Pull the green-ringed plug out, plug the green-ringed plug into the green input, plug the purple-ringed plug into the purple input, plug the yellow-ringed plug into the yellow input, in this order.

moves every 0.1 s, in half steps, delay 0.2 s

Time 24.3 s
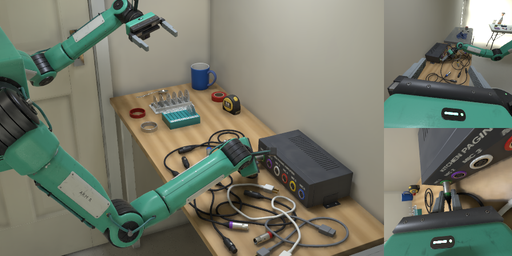C530 R549726596535555576526572435018e453714504 L474649657564527428423518438110e361681679

hold
R494492489500500500516
R491488480
R485480467498502500500
R480476454494504501500
R471472434487508504500
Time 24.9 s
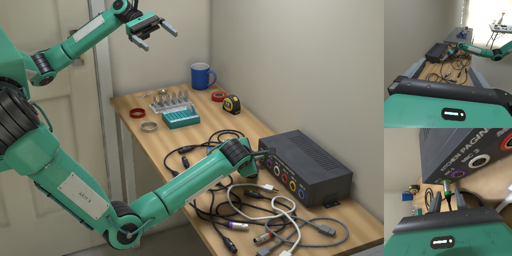C530 R548725594536555575526571435034e452715503 L474649656564527428423518439110e360681679

R466472417479512504500
R458478401469516505500e485512459
R454484389461522505500e498504439
R453488382456524507500e529486400
R452494378454526508500e557462370
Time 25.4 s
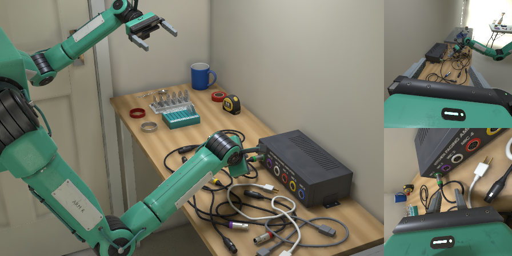C530 R540718576540567563518561423034e447719493 L474649656564527428423518438110e360681679

R451498374452526508500e568442362
R450502376454526508500e566428373
R454508380456526507500e560420389
R459512394461522505500e548424411
R471516418469516505500e537438439
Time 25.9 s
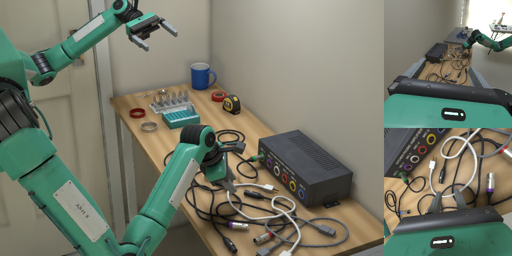C530 R527717545546586521495526404034e459709461 L474649656564527428423518439110e360681679

R485516447479510504500e527456462
R491512468489506504500e518470479
R496508479493504503500e512478488
R498508487496502501500e510484491
R499510492e511484494
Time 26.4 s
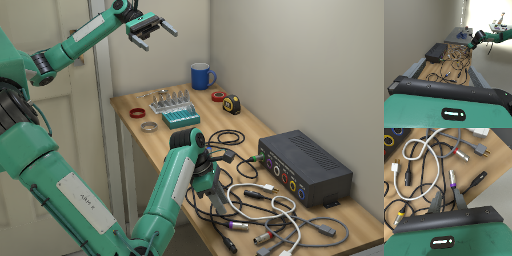C530 R521720527544589494481502402034e467695445 L474649656564527428423518439110e360681679

R501506494e511486496
R501502496500502500500e511486498
R500500498e511484498
Re511484498
hold
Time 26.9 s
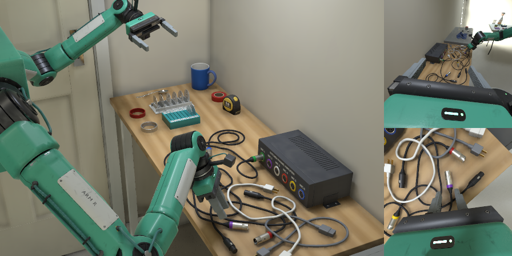C530 R521722525544589491480500402034e470691443 L474649656564527428423518439110e360681679

R498500500
hold
hold
R503504496500500500493
R505512493
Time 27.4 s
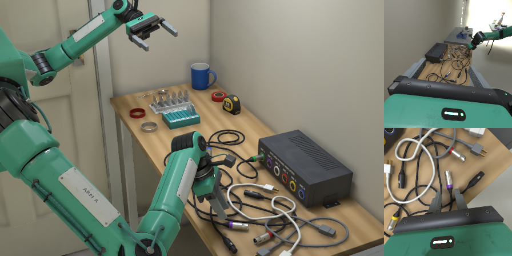C530 R521723525544589491480500402034e471689442 L474649656564527428423518438110e360681679

R510524490
R514530488500498500500
R516530491
R513526494
R509520497
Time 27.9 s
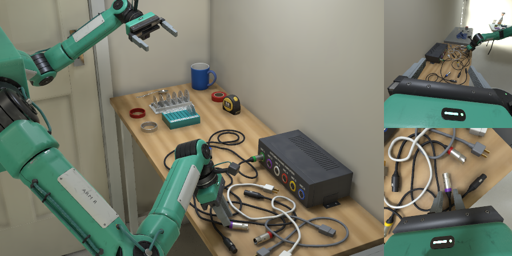C530 R524728523544590491480500402027e470689441 L474649656564527428423518438110e360681679

R504512499
hold
hold
hold
R498500498500500498474
hold
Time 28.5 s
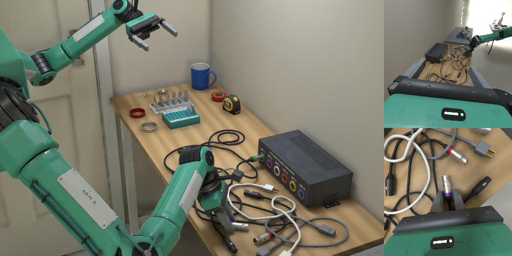C530 R526732522544590491480500402027e469690441 L474649656564527428423518439110e360681679

hold
hold
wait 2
R498490500
R500480500
R502462502502498500500
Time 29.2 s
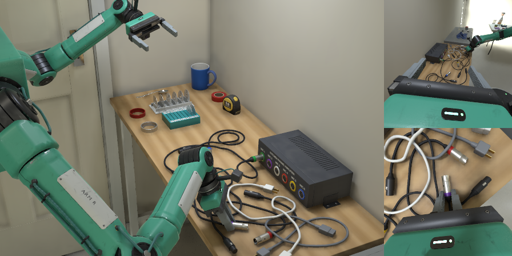C530 R526732522544589491480500402018e469690440 L474649656564527428423518438110e360681679

R503448509504494501500
R507434528512488502500
R514426549520478503500
R522426573530466505500
R527432590538458504500
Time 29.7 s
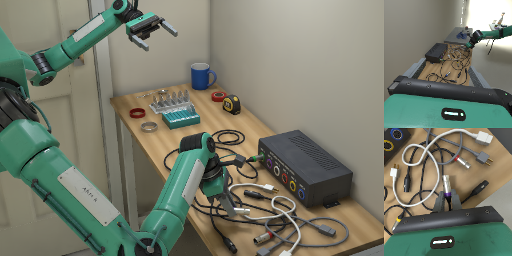C530 R527720526544590499487506401018e471687441 L474649656564527428423518439110e360681679

R529448602544452502500
R526464606549450500500
R526488608551450497500
R528510606554452495500
R527534600550456492500
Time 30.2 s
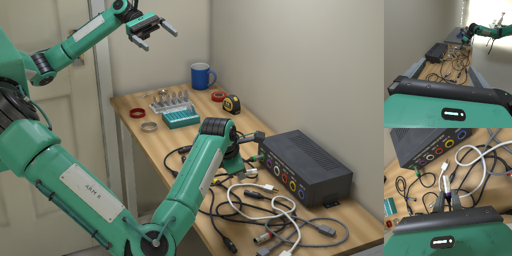C530 R535706551532583547526540412018e475686446 L474649656564527428423518438110e360681679

R527546592546462490500
R528558576536472492500
R529558558525482494500
R526548539515490496500
R522536524
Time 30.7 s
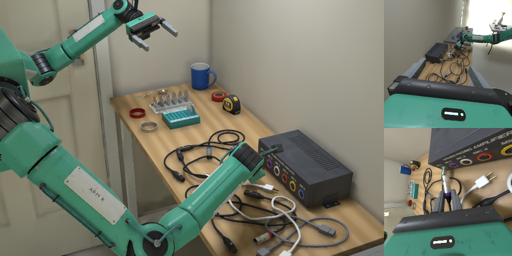C530 R543717575513556582554565447018e473696460 L474649656564527428423518438110e360681679

R516522513
R511512506
R506504503
R504500501
hold
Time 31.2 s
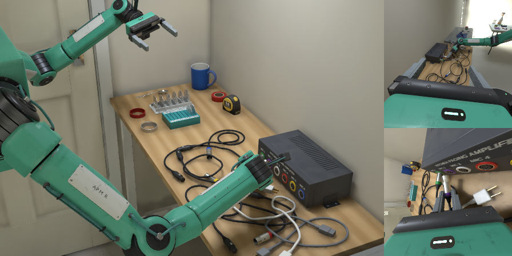C530 R548724580511552584557567451018e474698470 L474649656564527428423518438110e360681679

hold
R498500500
hold
hold
hold
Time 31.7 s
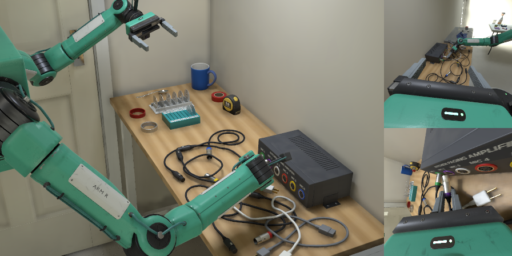C530 R548725581511552584556567451018e474698471 L474649656564527428423518438110e360681679

R498498500499504504500
R498498502496508510500
R497498506493514515500
R497498508491520519500
R494500509490522521500
R496498510491522519500
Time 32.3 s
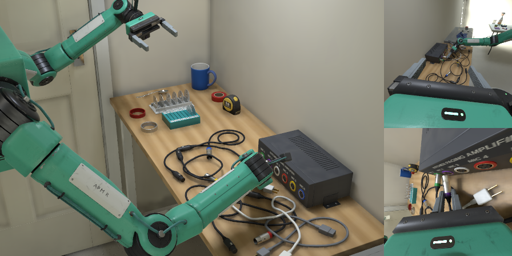C530 R548725581512555582549569446018e475698471 L474649656564527428423518438110e360681679

R498500510493516515500
R503500509496510510500
R507498505
R508496503500502502500
R506498503
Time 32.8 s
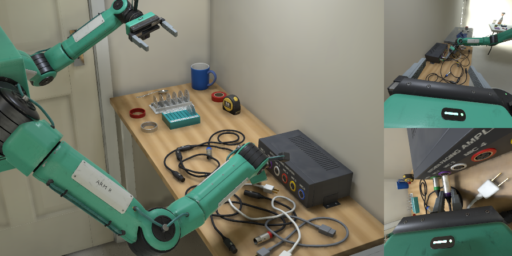C530 R548725584516563576529570435018e476696473 L474649656564527428423518439110e360681679

R506498503
hold
hold
R506498501500502498500
R504498501
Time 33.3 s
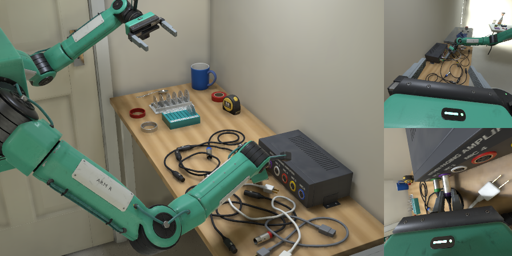C530 R549725584516564575528570435018e477695475 L474649656564527428423518439110e360681679

R504496499
hold
hold
R503494496
hold
R502496498
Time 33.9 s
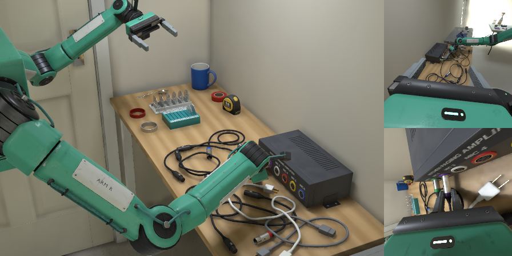C530 R549725584516564575528570434018e477695475 L474649656564527428423518438110e360681679

hold
hold
hold
R500496498
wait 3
R502496498
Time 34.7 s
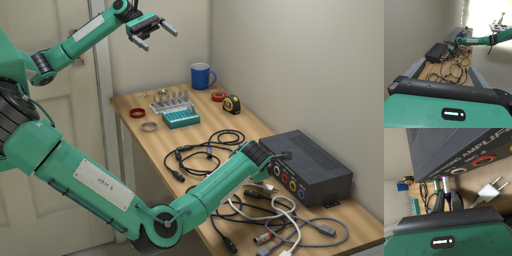C530 R550725584516564575528570434018e477695475 L474649656564527428423518439110e360681679

R506498501
R510498504
R510498504
R510498502
R508498501
R510498502
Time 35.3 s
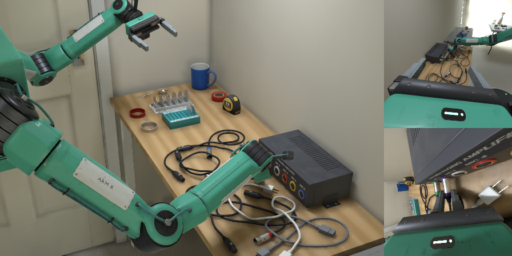C530 R551725585516564575528570435018e478695476 L474649656564527428423518439110e360681679

R510498502
R510498504
R511498504
hold
R511498504
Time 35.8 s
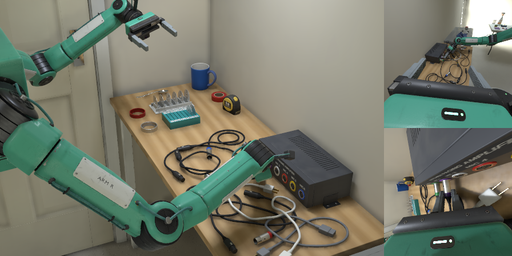C530 R552725585516564575528570435018e478694477 L474649656564527428423518438110e360681679

hold
hold
R502498500
R498498498
R496498497
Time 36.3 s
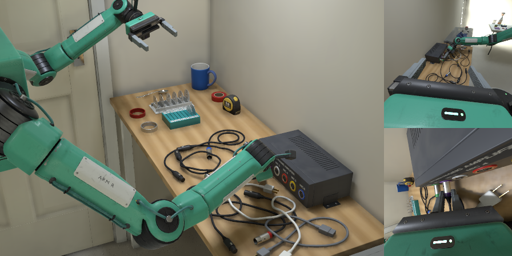C530 R553725585516564575528570435018e479694478 L474649656564527428423518438110e360681679

hold
hold
hold
R493492491500500500516
R493486483
R489474472498496498500
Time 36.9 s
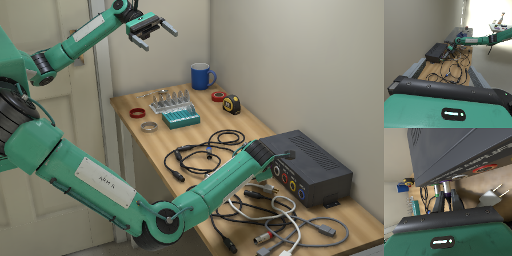C530 R553725585517564575528570435018e478694477 L474649656564527428423518438110e360681679

R488470465497492495500
R483468467494482489500
R477470470489472482500
R474472475482460475500
R469476482479450470500
